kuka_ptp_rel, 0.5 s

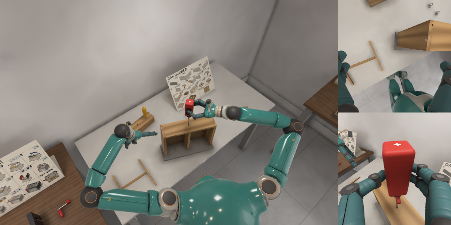R joints 116 69 -71 116 -99 26 -59, 508 47 460, 47 83 -29, 88 -48 4, 34, tips 0 -21 142, 12 30 148, -12 30 148. L joints 103 110 -64 116 -61 78 -48, 420 336 338, 29 -28 -91, 10 -94 32, 126, tips 0 92 134, 12 -90 136, -12 -90 136. Torso joints 448. Base. Camera -203 241 1403, 60 -6 -80, -13 -99 -2

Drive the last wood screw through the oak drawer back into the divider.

R: PTP_REL {A1 0.32, A2 0.02, A3 0.22, A4 -0.16, A5 0.67, A6 0.30, A7 -0.37}
R: GRIP(19.7)
L: PTP_REL {A1 0.04, A2 0.07, A3 0.04, A4 0.07, A5 0.03, A6 0.02, A7 0.03}
